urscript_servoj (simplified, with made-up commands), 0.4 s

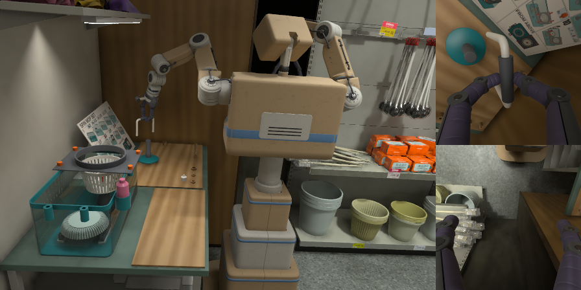R joints 155 -11 -142 66 -70 82 59, 393 -119 473, -1 0 -100, 0 100 0, 126, tips 0 -74 146, 0 74 147. L joints 124 3 108 116 52 -3 14, 341 588 235, 29 29 -91, 65 64 41, 11, tips 0 12 145, 0 -16 146. Torso joints 524. Base. Camera -1196 336 711, 93 -8 -37, -5 -100 7
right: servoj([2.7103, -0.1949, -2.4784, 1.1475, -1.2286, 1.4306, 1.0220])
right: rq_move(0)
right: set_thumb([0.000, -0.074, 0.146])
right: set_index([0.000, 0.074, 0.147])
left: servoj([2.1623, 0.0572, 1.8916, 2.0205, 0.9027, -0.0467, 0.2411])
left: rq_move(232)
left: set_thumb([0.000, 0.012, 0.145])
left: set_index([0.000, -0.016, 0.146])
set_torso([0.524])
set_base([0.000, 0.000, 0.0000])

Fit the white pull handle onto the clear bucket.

right: servoj([2.7052, -0.1988, -2.4855, 1.1408, -1.2227, 1.4337, 1.0222])
left: servoj([2.1598, 0.0578, 1.8940, 2.0141, 0.9014, -0.0451, 0.2473])
left: rq_move(255)
left: set_thumb([0.000, -0.009, 0.134])
left: set_index([0.000, 0.017, 0.128])
set_base([-0.096, 0.003, -0.0002])
